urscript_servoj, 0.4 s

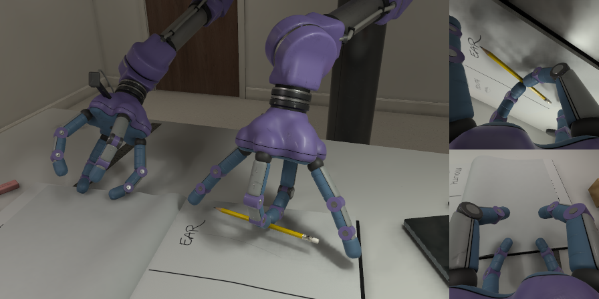R joints 51 -3 19 42 -19 95, 926 -151 55, 81 23 -54, -17 -79 -59, 80, tips 0 -50 179, 50 0 179, 0 50 179, -50 0 179. L joints 52 -8 28 7 -66 32, 849 171 39, 42 4 -91, -90 -8 -42, 0, tips 0 11 163, 133 0 168, 0 -9 163, -133 0 168. Camera 1275 425 430, -70 -54 -46, -59 81 -4
servoj([0.8836, -0.0595, 0.3337, 0.7330, -0.3363, 1.6522]) # right
rq_move(151) # right
set_thumb([0.000, -0.050, 0.179]) # right
set_index([0.050, 0.000, 0.179]) # right
set_middle([0.000, 0.050, 0.179]) # right
set_ring([-0.050, 0.000, 0.179]) # right
servoj([0.9142, -0.1323, 0.4882, 0.1246, -1.1515, 0.5584]) # left
rq_move(255) # left
set_thumb([0.000, 0.011, 0.163]) # left
set_index([0.133, 0.000, 0.168]) # left
set_middle([0.000, -0.009, 0.163]) # left
set_ring([-0.133, 0.000, 0.168]) # left

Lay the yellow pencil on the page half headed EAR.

servoj([0.8826, -0.0581, 0.3127, 0.7822, -0.3197, 1.5946]) # right
rq_move(131) # right
set_index([0.049, 0.000, 0.179]) # right
set_middle([-0.006, 0.065, 0.181]) # right
set_ring([-0.053, 0.003, 0.180]) # right
servoj([1.0302, -0.1249, 0.2247, 0.0591, -0.9588, 0.5354]) # left
set_thumb([0.000, 0.010, 0.162]) # left
set_index([0.136, 0.000, 0.166]) # left
set_middle([0.000, -0.008, 0.162]) # left
set_ring([-0.135, 0.000, 0.166]) # left
